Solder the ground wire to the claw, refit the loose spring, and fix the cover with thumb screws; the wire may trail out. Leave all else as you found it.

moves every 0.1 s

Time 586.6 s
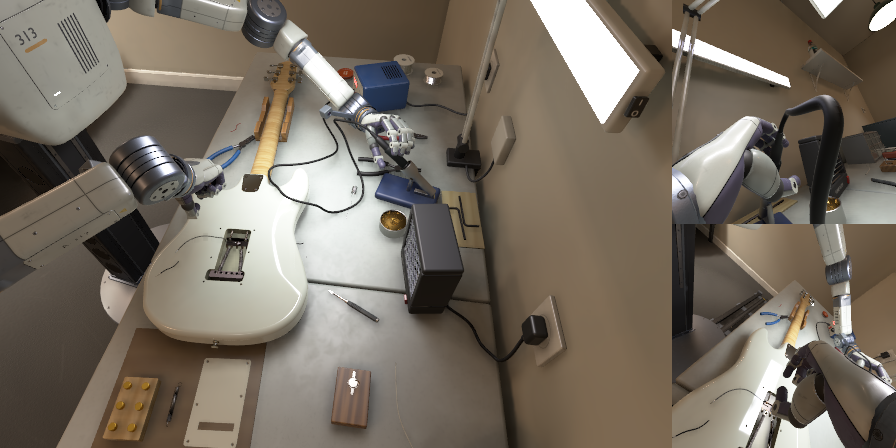C552 R436639369500600500508500600006t517531606i518561608m506543574r490540566l479539560e376592291 L530647410519535408459588525046t515484624i521423625m504423625r487422622l472420609e456612498

Rt500501500m500500501
Rm500500501r500500501
hold
Rt501505497i501494497m500500499r500501499l500500499
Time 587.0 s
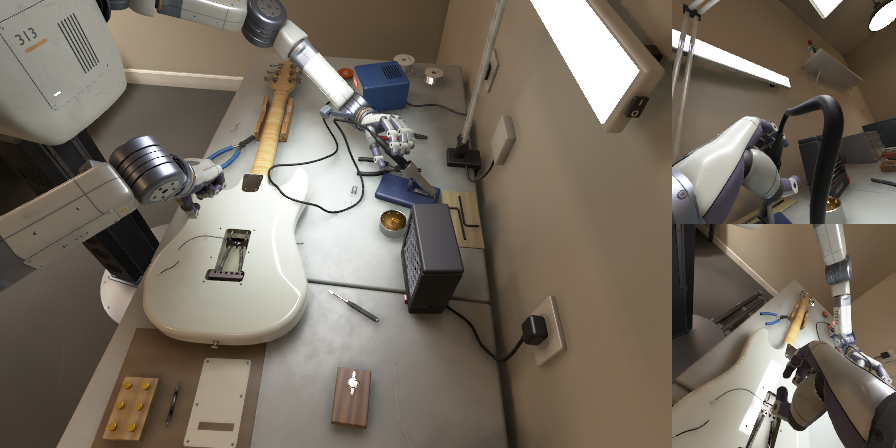C552 R436639369500600500508500600005t517532607i518560608m506543575r490540566l479539560e376592291 L530647410519535408459588525046t515484624i521423625m504423625r487422622l472420609e456612498

Rt500499500i500500499r500500499
Rt500500501i500502501l500501500
Rm500500501r500500501
hold
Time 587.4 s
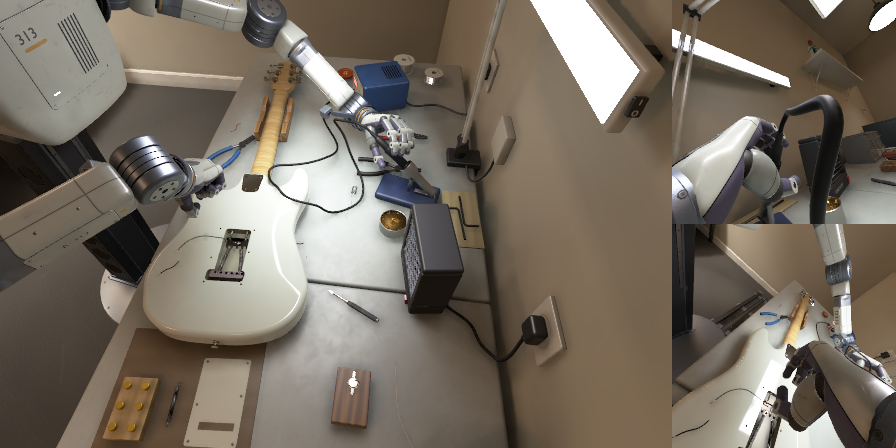C552 R436639369500600500508500600004t517533607i518561608m506543574r490540566l479539560e376592291 L530647410519535408459588525046t515484624i521423625m504423625r487422622l472420609e456612498

hold
Rl500499500
hold
hold
